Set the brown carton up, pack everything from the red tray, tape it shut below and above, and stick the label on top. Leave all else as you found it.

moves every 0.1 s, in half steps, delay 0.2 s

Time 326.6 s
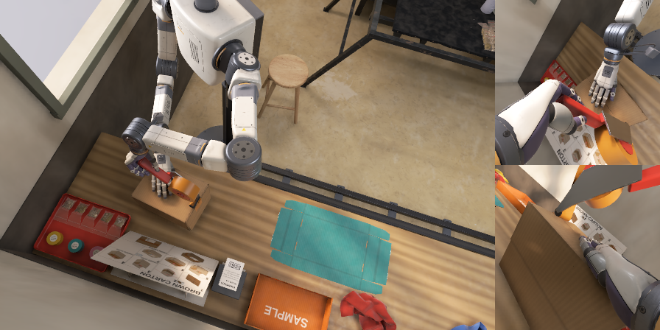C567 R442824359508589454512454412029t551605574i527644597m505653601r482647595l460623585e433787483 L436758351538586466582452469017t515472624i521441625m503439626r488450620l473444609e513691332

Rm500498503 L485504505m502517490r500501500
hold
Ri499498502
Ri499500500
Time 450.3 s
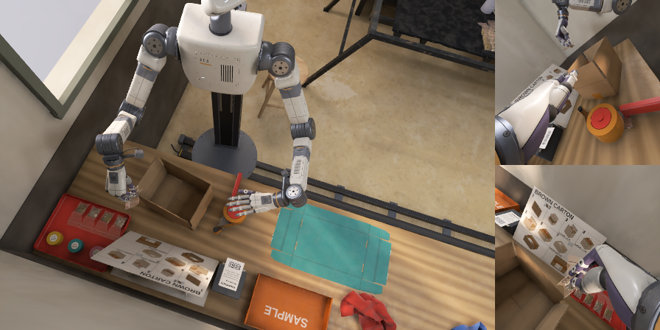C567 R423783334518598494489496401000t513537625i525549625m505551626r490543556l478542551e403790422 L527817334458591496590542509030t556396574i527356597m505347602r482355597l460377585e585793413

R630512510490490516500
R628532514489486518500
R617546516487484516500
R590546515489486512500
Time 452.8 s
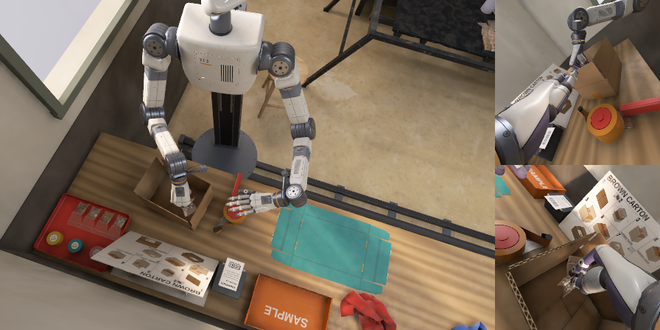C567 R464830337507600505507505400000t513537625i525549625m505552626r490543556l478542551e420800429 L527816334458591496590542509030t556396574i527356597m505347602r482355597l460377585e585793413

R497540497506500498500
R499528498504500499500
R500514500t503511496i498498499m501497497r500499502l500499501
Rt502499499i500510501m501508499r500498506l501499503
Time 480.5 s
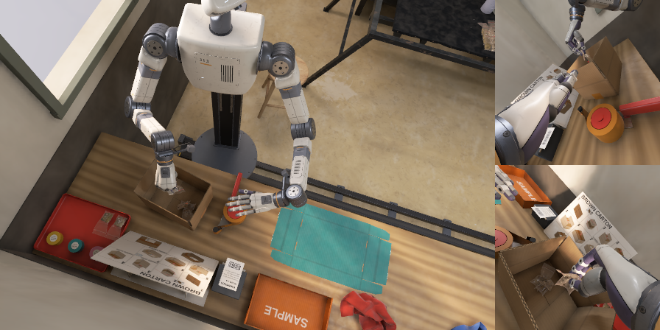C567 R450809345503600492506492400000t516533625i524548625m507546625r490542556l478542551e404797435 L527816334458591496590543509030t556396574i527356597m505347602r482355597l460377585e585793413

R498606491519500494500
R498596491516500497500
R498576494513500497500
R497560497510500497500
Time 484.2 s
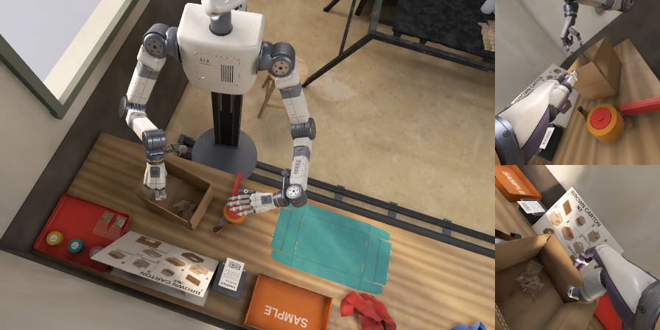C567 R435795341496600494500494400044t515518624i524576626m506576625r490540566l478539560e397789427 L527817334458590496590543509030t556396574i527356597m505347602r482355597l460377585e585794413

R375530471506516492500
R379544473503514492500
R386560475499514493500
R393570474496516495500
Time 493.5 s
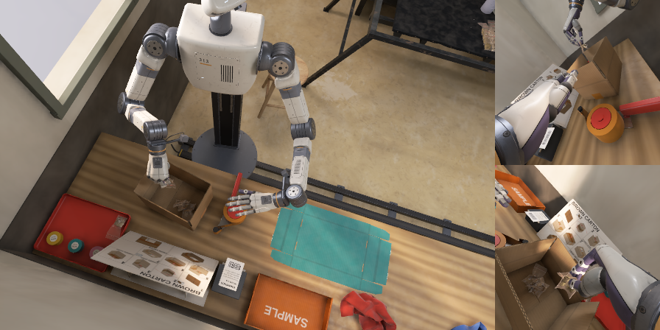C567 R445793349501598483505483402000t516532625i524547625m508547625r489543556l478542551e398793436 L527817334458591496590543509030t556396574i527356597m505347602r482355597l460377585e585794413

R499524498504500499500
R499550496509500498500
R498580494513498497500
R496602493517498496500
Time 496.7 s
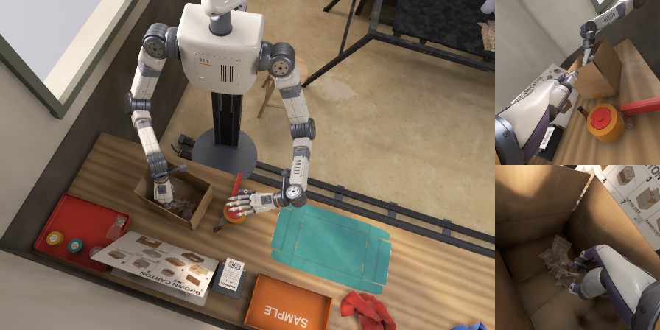C567 R443835346507599508507508401027t516526624i524568626m506568626r490540567l479539560e402797440 L527817334458591496590543509030t556396574i527356597m505347602r482355597l460377585e585794413

R505380512478500505500
R503372510477500507500
R500378506478502505500t499494500i500506500m500506500
R473398487484508506500t499491500i500509500m500509500
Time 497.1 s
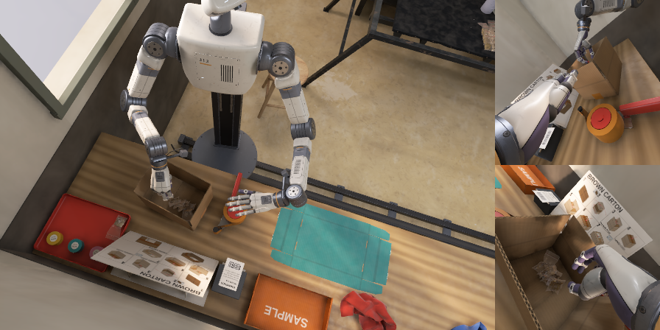C567 R444810348503600492506491401027t516526624i524568626m506568626r490540567l479539560e398795441 L527816334458590496590543509030t556396574i527356597m505347602r482355597l460377585e585794413

R443426465491514505500
R415458447497518503500t500495500i500504500
R395488437503522500500
R391518438506524498500
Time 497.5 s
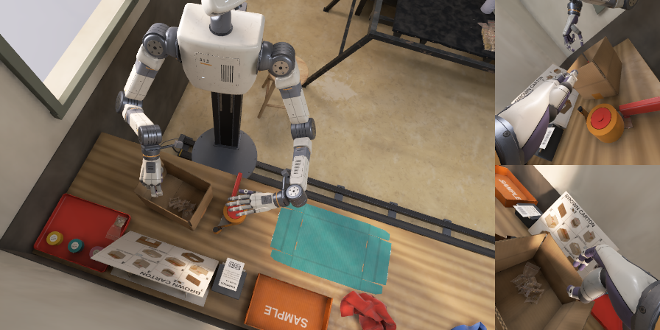C567 R433793341499599483497483401043t515518624i524576626m506576626r490540567l479539560e395791434 L527816334458590496590543509030t556396574i527356597m505347602r482355597l460377585e585794413

R394542441507524496500
R397566448507524496500
R407582456506524498500
R415596462506522498500
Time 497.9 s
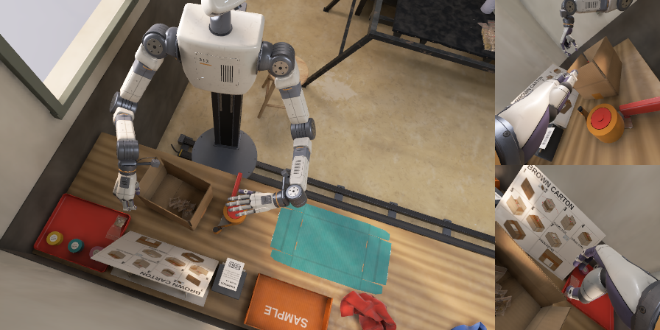C567 R410801328499599489479489403044t515517624i524576626m506577626r490540567l479539560e392788431 L527816334458591496590543509030t556396574i527356597m505347602r482355597l460377585e585794413

R422604467506522498500
R426610472504524499500
R434608478503522500500
R449592483501518502500
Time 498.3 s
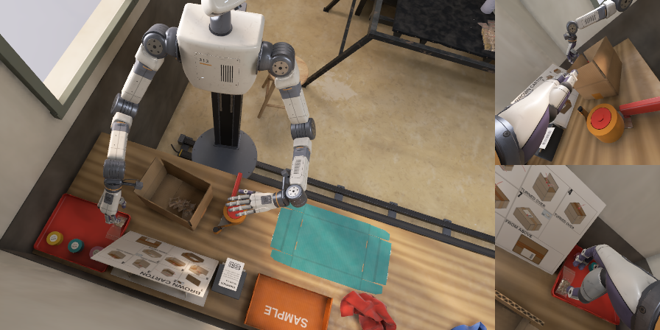C567 R392822321500600494463494407044t515517624i524576626m506577626r490540567l479539560e395789428 L527816334458591496590542509030t556396574i527356597m505347602r482355597l460377585e585794413

R464566489501512502500
R485534495
R497512500498502501500
hold
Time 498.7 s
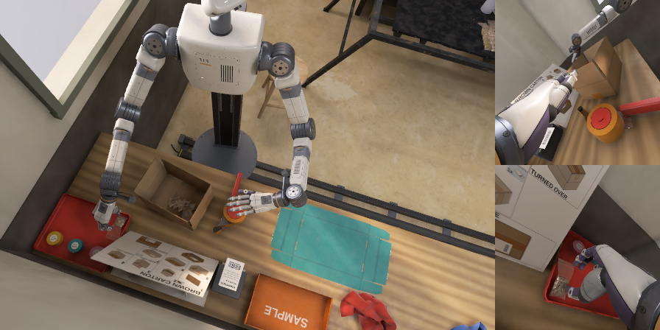C567 R384837318499600496454496411044t515517624i524576626m506577626r490540567l479539560e398789425 L527817334458591496590542509030t556396574i527356597m505347602r482355597l460377585e585794413

hold
R493502495500514500500
R487502490500530500500
R480500483500546497500e527494464
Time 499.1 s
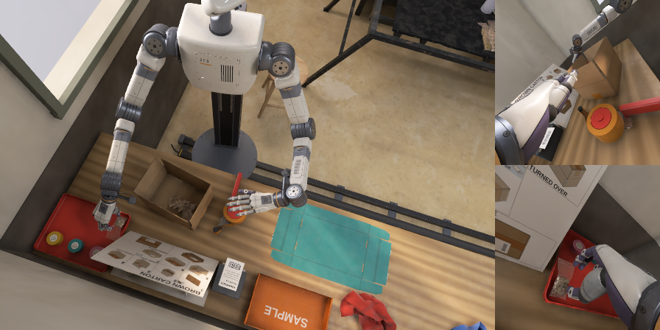C567 R383837318499600495450495413044t515517624i524576626m506577626r490540567l479539560e399789425 L527816334458591496590542509030t556396574i527356597m505347602r482355597l460377585e585794413

R473498481500560497500
R472498479499566498500
R472500479499566498500
R470500478500566497500
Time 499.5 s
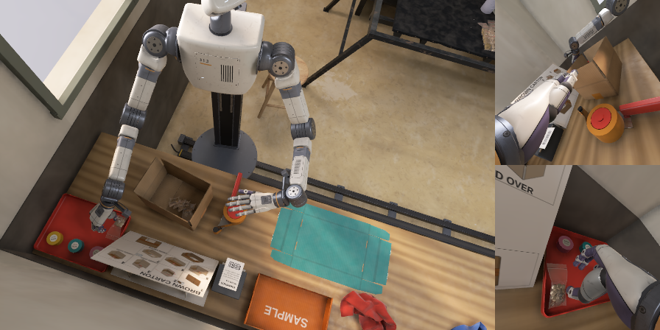C567 R378837314499600495420496440044t515517624i524576626m506577626r490540567l479539560e406787415 L527816334458591496590542509030t556396574i527356597m505347602r482355597l460377585e585793413

R470500478500564497500
R477500483499554498500
R482500489500540500500
R490500495500520500500
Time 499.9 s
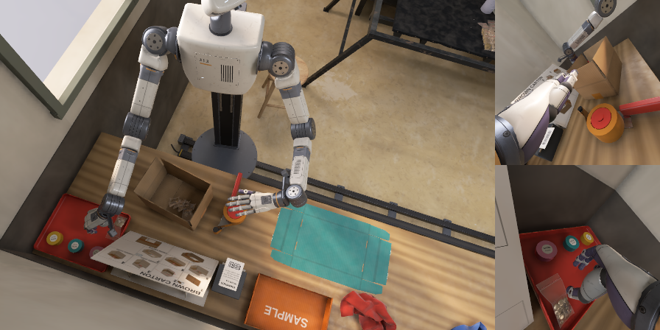C567 R372837310499600495402498482044t515517624i524576626m506577626r490540567l479539560e414776399 L527817334458591496590542509030t556396574i527356597m505347602r482355597l460377585e585793413

R497498500500506500500
hold
hold
R505500503500486500500
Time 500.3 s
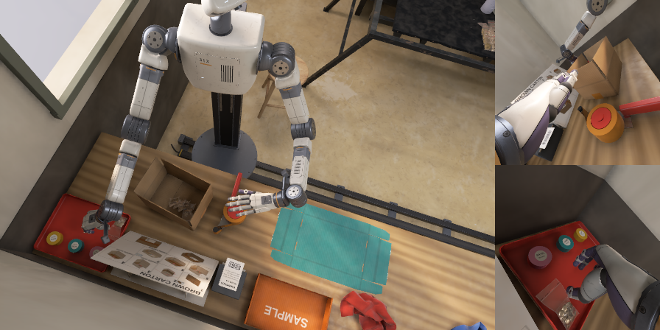C567 R371837310499600495400498491044t515517624i524576626m506577626r490540567l479539560e415771394 L527816334458591496590542509030t556396574i527356597m505347602r482355597l460377585e585793413

R512500508501470502500
R520502517500454503500
R527500519500440503500
R530500522500434503500e464552581
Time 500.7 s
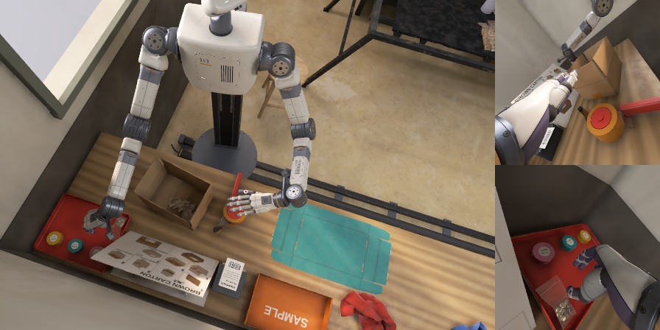C567 R374837311499600495404497471044t515517624i524576626m506577626r490540567l479539560e412780403 L527817334458590496590543509030t556396574i527356597m505347602r482355597l460377585e585793413

R530498519500434503500e459534572
R528502521501434502500e458522565
R527502519501434502500e457512558
R522500516500446503500
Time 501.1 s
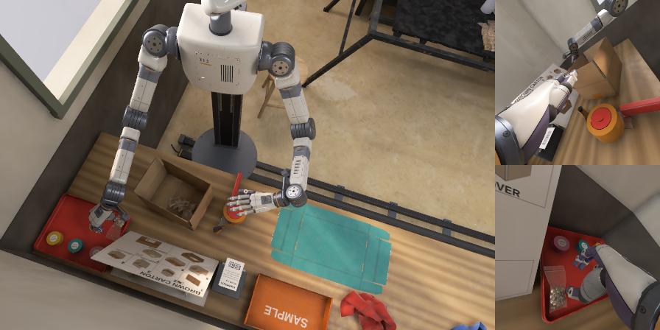C567 R380837316499600495430496429044t515517624i524576626m506577626r490540567l479539560e404789419 L527816334458590496590543509030t556396574i527356597m505347602r482355597l460377585e585793413

R518500511500462503500
R510500505500480500500
hold
hold
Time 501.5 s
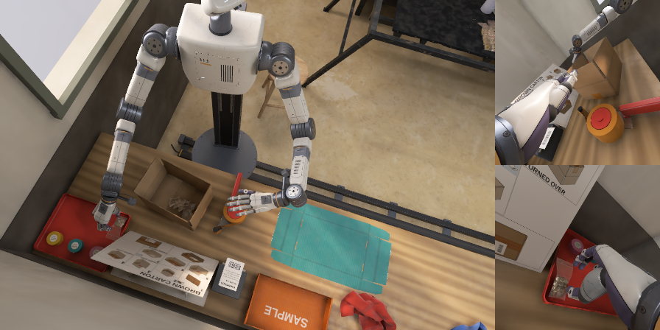C567 R384837318498600495454495412044t515517624i524576626m506577626r490540567l479539560e399789426 L527816334458590496590543509030t556396574i527356597m505347602r482355597l460377585e585793413

hold
hold
hold
R498500501
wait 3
R493500495500514500500
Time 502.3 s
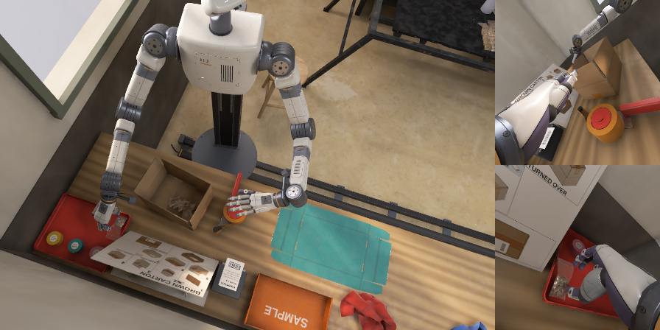C567 R384837318499600495454495412044t515517624i524576626m506577626r490540567l479539560e399789426 L527816334458591496590543509030t556396574i527356597m505347602r482355597l460377585e585793413

R485500492499530498500
R478498484500546497500
R473500481500560497500
R472500479500566497500
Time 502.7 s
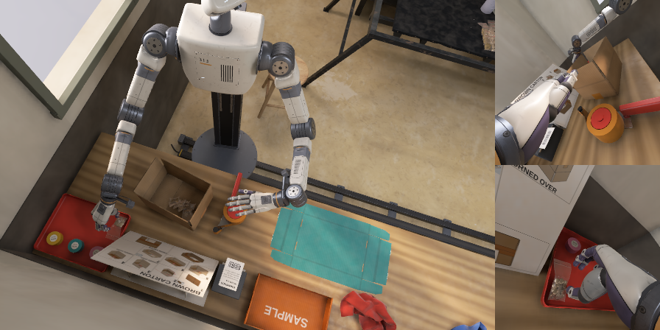C567 R381837317499600495437496423044t515517624i524576626m506577626r490540567l479539560e403789421 L527816334458591496590542509030t556396574i527356597m505347602r482355597l460377585e585793413

R470500481499566498500
R469498479499566498500
R469500479499566498500
R476498481499554498500
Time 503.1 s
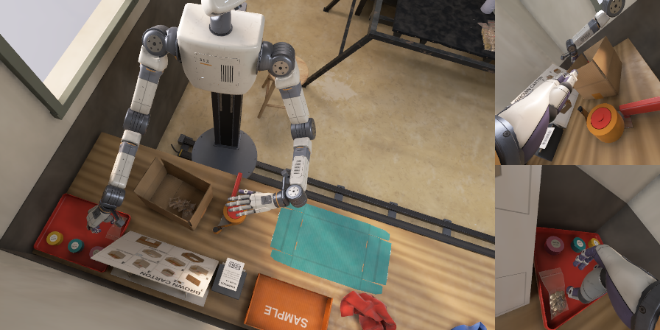C567 R374837312499600495408497462044t515517624i524576626m506577626r490540567l479539560e411783407 L527816334458591496590542509030t556396574i527356597m505347602r482355597l460377585e585793413

R484498487502538499500
R492498497502520499500
R497498500
hold
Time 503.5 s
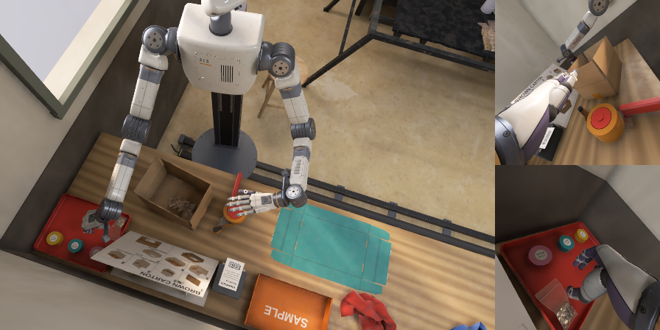C567 R371837310499600495400499490044t515517624i524576626m506577626r490540567l479539560e415771394 L527817333458591496590542509030t556396574i527356597m505347602r482355597l460377585e585793413

hold
R505500503500488503500
R511502506500474503500
R520502514501456502500
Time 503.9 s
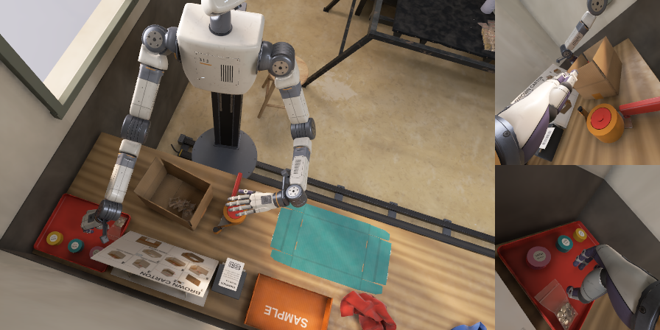C567 R371837310499600495401498488044t515517624i524576626m506577626r490540567l479539560e414773396 L527817334458591496590543509030t556396574i527356597m505347602r482355597l460377585e585793413

R526498517501444502500e472562577
R528500521500438503500e467552578
R530500519500436503500e466540574
R530500519501436502500
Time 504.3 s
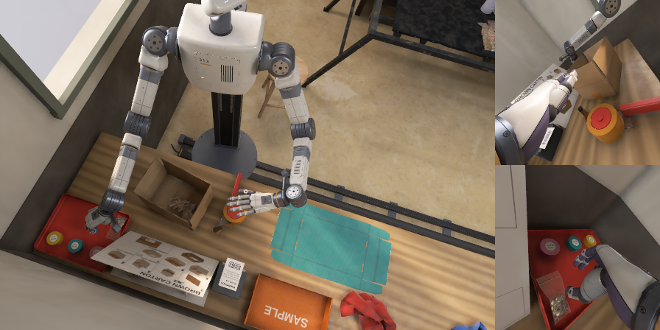C567 R376837313498600495413496451044t515517624i524576626m506577626r490540567l479539560e409786411 L527816334458590496590543509030t556396574i527356597m505347602r482355597l460377585e585793413

R528502518501438502500
R526510515500444503500
R520520511498454501500
R511540504500472500500
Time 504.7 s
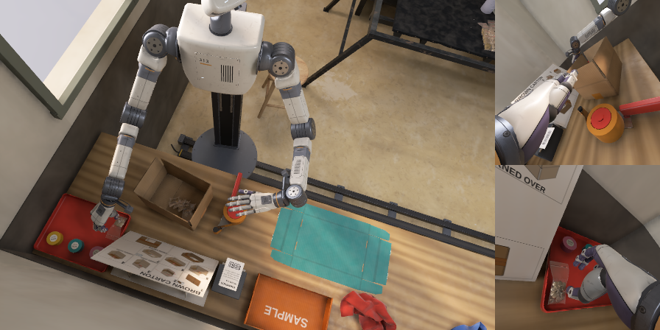C567 R382837317498600495443495418044t515517624i524576626m506577626r490540567l479539560e402790423 L527816334458590496590543509030t556396574i527356597m505347602r482355597l460377585e585794413

R502554496
R499556493
R499546496500500500500
R500530500
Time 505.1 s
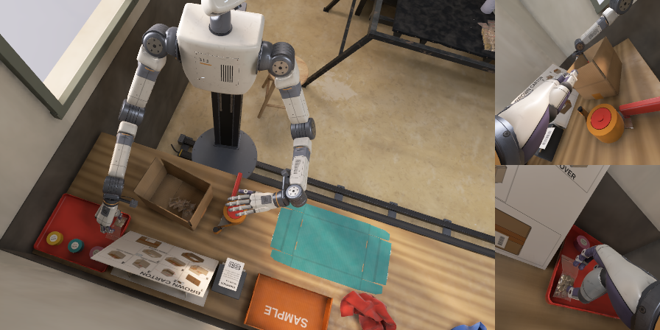C567 R383847317499600495454495412044t515517624i524576626m506577626r490540567l479539560e402790423 L527816334458591496590543509030t556396574i527356597m505347602r482355597l460377585e585794413

R498520501t500506500i500495500m500494500
hold
R500506500i500495500
Rt500505500i500494500m500494500
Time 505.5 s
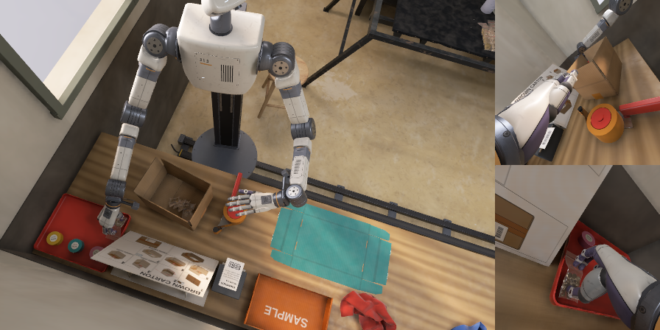C567 R383852317499600495454495411038t515520624i524573626m506573626r490540567l479539560e404790422 L527816334458590496590543509030t556396574i527356597m505347602r482355597l460377585e585793413

Ri500494500m500494500
Rt500505500i500494500m500494500
Rt501506500i500494500m500494500
Ri500494500m500494500
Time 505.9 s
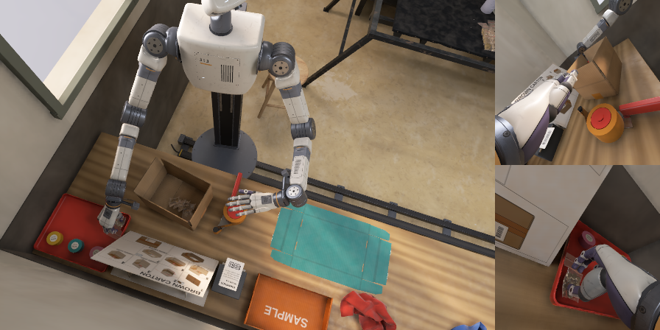C567 R383852317499600495454495411030t514522625i524566626m506567626r490540567l479539560e404790422 L527816334458590496590543509030t556396574i527356597m505347602r482355597l460377585e585794413

Rt500507500i500494500m500494500
Rt500508499i500494499m500494499
Rt500503499i500493499m500493499
Rm500494499
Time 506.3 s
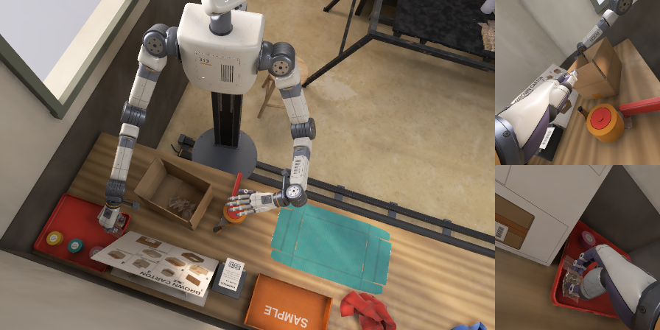C567 R384852317499600495454495411021t514524625i524560626m506560626r490540567l479539560e404790422 L527816334458590496590543509030t556396574i527356597m505347602r482355597l460377585e585794413

Ri500495500m500495500
Ri500496500m500495500
Ri500495500m500495500
Ri500495500m500494500
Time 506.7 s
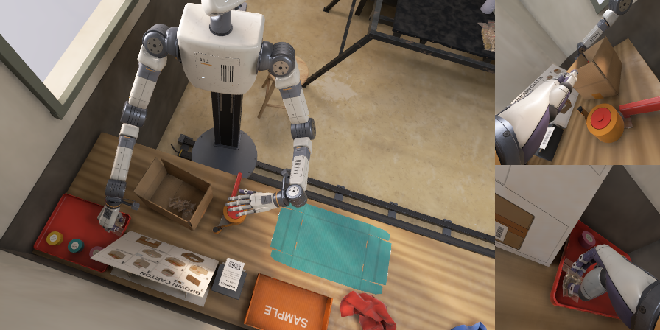C567 R383852317499600495454495411015t514524624i524554625m506554626r490540567l479539560e404790422 L527816334458590496590543509030t556396574i527356597m505347602r482355597l460377585e585794413

Ri499495499m500494499
Rt501504500i499497499m500499499
Rt501510499i499496499m500497498r500500499l500500499
Rt501516497i498495498m499495497r500500497l500500497
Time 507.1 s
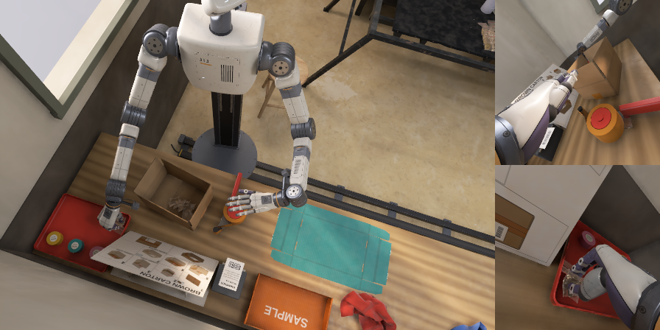C567 R383852317499600495454495411010t515524624i524549625m506548625r490540567l479539560e404790422 L527816334458590496590543509030t556396574i527356597m505347602r482355597l460377585e585794413

Rt502519496i498493498m499493497l501500497
Ri498493497m499494497r500500497
Rt502515496m500494498r500500497l501501497
hold
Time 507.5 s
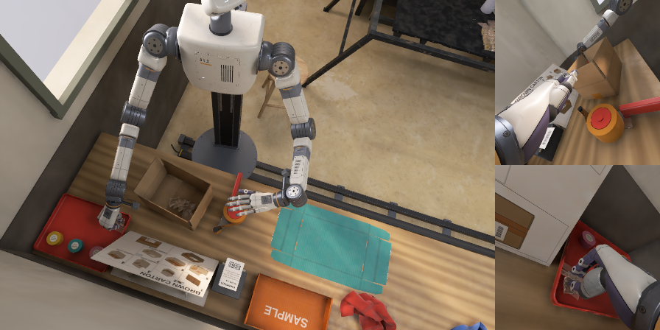C567 R383852317499600495454495411001t515531624i523547625m506546624r490540564l479539557e404790422 L527816334458590496590543509030t556396574i527356597m505347602r482355597l460377585e585794413

Rr500500497
R500504500t501515496i498494498m498494497r500500497l500500498
Rl500500498
Rt501516496r500501497l500500498
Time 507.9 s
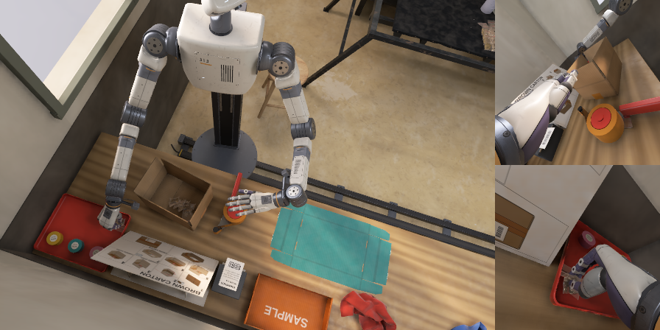C567 R383852317498600495454495411001t515531624i524547624m507546625r490540560l479540554e404790422 L527816334458590496590543509030t556396574i527356597m505347602r482355597l460377585e585794413

R500496500i498493497l500501498
R500482500m501494497r500501498
R499454498r500501498
R500422500t502516495l500501499
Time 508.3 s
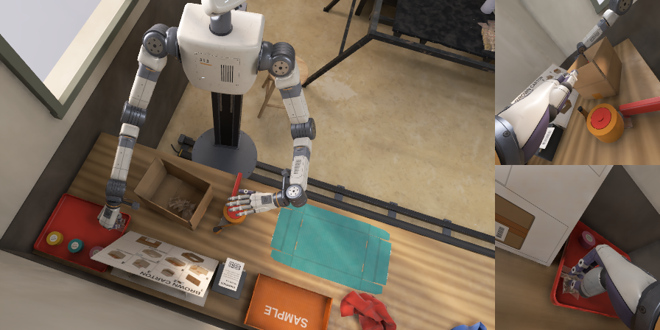C567 R384850317498600495454495411000t515532625i524546624m505546625r490541558l479541552e403791423 L527817334458591496590543509030t556396574i527356597m505347602r482355597l460377585e585794413

R509396508495496494500r500501499
R526382517490490485500r499502499e462494535
R538380525486484481500e458494544
R546374532480480477500
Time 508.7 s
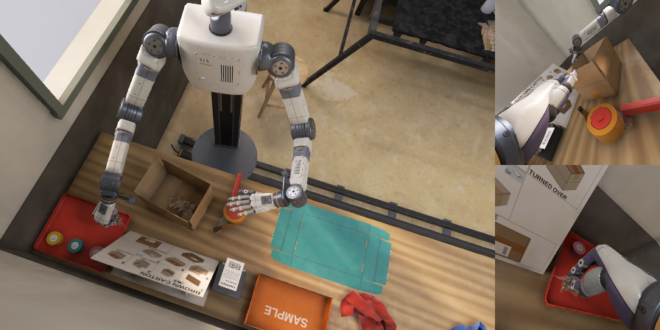C567 R386830318503600491456494410000t515531625i524546624m507546625r490542556l478542551e398790428 L527816334458590496590543509030t556396574i527356597m505347602r482355597l460377585e585793413

R554378535479478481500
R558378537478476487500
R565386539482474494500
R573392542483472502500
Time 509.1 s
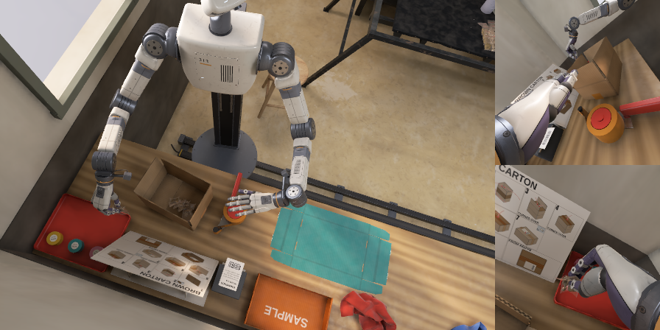C567 R398803325518596478470484406000t515532625i525546624m507546625r490543556l478542551e391789437 L527816334458590496590543509030t556396574i527356597m505347602r482355597l460377585e585794413

R590416549491472511500
R608444555497472518500
R615484560504476523500
R616520567509480526500
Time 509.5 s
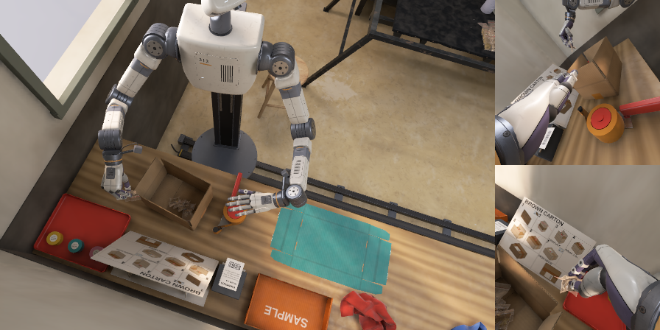C567 R416785336516595474490475404000t515532625i525546624m507546625r490543556l478542551e388787439 L527816334458591496590543509030t556396574i527356597m505347602r482355597l460377585e585794413

R596542562511486522500
R567544550510492515500
R536530530507496508500
R515512511
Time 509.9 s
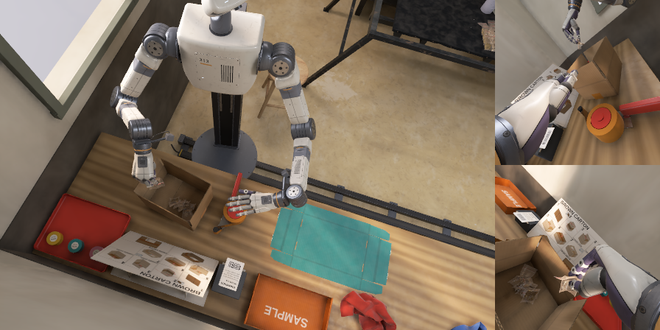C567 R436791349502598481504481402000t515532625i525546624m507546625r490543556l478542551e392791440 L527816334458590496590543509030t556396574i527356597m505347602r482355597l460377585e585794413

hold
R500500500
hold
hold
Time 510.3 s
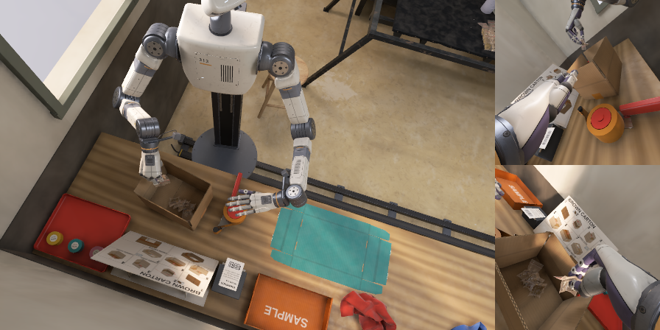C567 R438793351501598482505482402000t515532625i525546624m507546625r490543556l478542551e393792441 L527816334458591496590542509030t556396574i527356597m505347602r482355597l460377585e585794413

hold
hold
R499500498501500502500
hold
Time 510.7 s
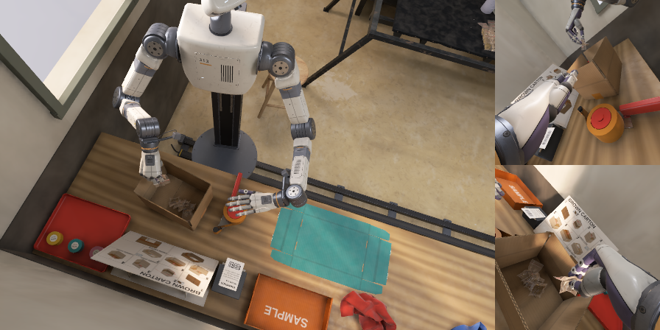C567 R438793351502598482505482402000t515532625i525546624m507547626r490543556l478542551e393792441 L527816334458591496590543509030t556396574i527356597m505347602r482355597l460377585e585794413

hold
hold
R502524499506500500500
R499550496513500502500
